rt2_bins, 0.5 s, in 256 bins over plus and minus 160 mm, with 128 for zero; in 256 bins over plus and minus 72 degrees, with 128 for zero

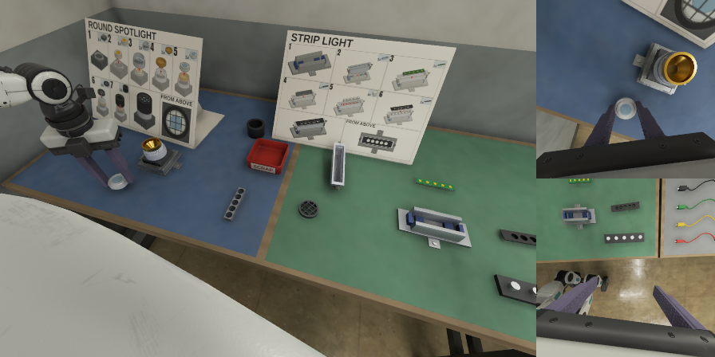R 351 -420 256, 0 0 -100, 0 -100 0, 128. L 298 564 30, 0 0 -100, 64 -77 0, 47. Base. Head 28 50. Camera 138 36 496, 57 30 -77, 47 -88 0

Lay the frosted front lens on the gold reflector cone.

0 128 128 128 128 128 128 0 165 120 184 128 127 139 180 128 128 128 128 128
